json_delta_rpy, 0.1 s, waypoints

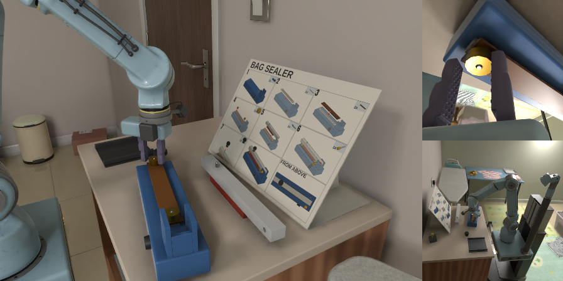R 409 -67 76, -1 1 -100, 66 -75 -1, 31. Base. Camera 211 -688 398, 43 81 -40, 88 -48 -2

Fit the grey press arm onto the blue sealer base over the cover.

{"arm": {"position": {"x": 0.0, "y": 0.0, "z": 3.4}, "rotation": {"roll": -0.2, "pitch": -0.1, "yaw": 0.1}}}
